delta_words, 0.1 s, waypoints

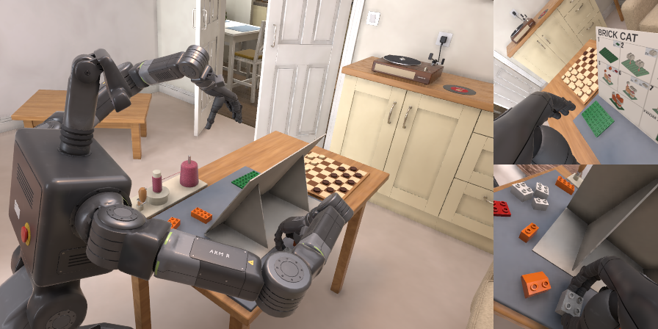R 182 752 847, 0 100 0, -76 0 65, 27, tips 15 24 124, 24 66 125, 6 67 125, -10 40 63, -21 40 57. L -32 477 1115, 0 100 0, -79 0 -61, 96, tips 15 12 123, 21 -106 124, 4 -106 125, -13 -107 122, -28 -104 102. Base. Camera 785, 4 49 87, 100 -8 0

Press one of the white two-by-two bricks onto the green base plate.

R up 10 cw 6 close 15t501513497i499493498m500495499r500500498l501501498 L right 0 tipaway 0
